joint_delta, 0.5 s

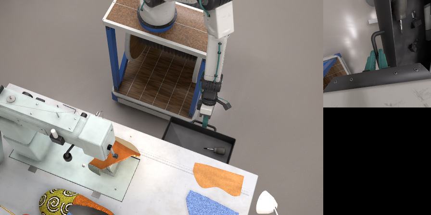R joints -53 44 128 47 -20 -87, 592 344 23, 42 14 -90, 90 0 43, 10. Camera 1322 344 1499, -44 -13 -89, -36 93 5

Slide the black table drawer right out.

R421488554515468573490
